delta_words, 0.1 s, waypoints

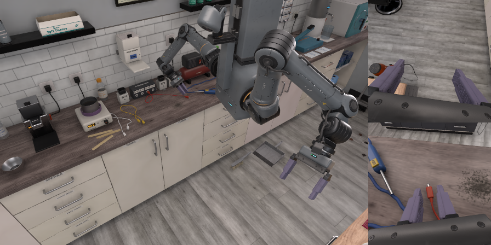R -11 999 1515, 59 70 -39, -55 0 -83, 29. L 355 660 449, -50 74 -46, -55 14 82, 94. Base. Camera 1047, -1 65 76, 100 2 0

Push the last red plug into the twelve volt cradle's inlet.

R right 6 down 18 near 2 L down 1 B499500500
